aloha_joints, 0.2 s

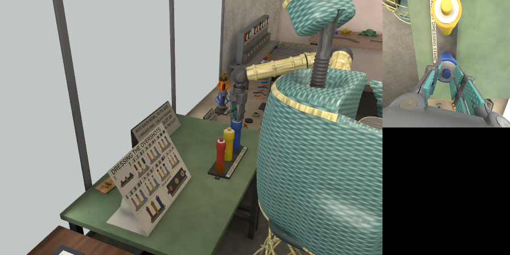R joints 119 82 48 117 -93 -77 -50, 579 -500 210, 0 -1 -100, 100 -9 0, 29. Torso joints 827. Base. Camera -237 1031 1064, 52 -71 -47, -81 -59 0
[2.076, 1.423, 0.845, 2.049, -1.621, -1.340, -0.875, 0.26, 0.827, 0.000, 0.000, 0.000]

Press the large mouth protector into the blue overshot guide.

[2.106, 1.426, 0.858, 2.047, -1.588, -1.383, -0.885, 0.54, 0.827, 0.000, 0.000, 0.000]
